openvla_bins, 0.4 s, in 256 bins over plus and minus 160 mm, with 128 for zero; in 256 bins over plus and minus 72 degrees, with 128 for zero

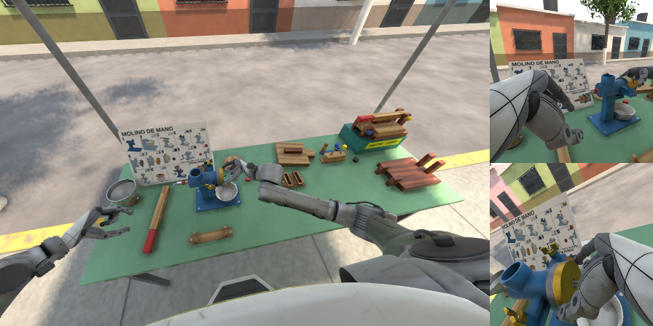R -99 55 725, -85 47 25, -16 -68 72, 51, tips 11 5 134, 16 96 136, 7 48 68, -11 46 60. L -401 196 554, 62 25 74, 6 93 -36, 20, tips 14 -25 134, 17 -76 135, 7 -47 80, -10 -43 71. Base. Head -12 49. Camera 759, 0 -66 -75

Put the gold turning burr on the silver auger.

128 128 128 128 128 128 139 127 123 128 128 133 128 128 128 130 128 128 129 128 128 128 128 128 128 49 128 128 128 128 128 128 128 128 128 128 128 128 128 128 128 128 128
